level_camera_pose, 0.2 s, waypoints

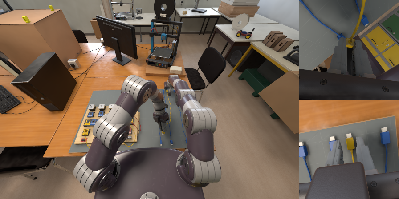R 169 706 685, -2 89 45, 100 0 4, 27. L 89 672 274, 19 81 -55, 68 -51 -52, 14. Base. Camera 766, 0 79 62, 100 0 0
R542676421498589545600500504027 L522668319519581445568449448014 B500500500

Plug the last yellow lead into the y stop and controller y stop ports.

R542677421498588547600501504027 L522668319519581445568449448000
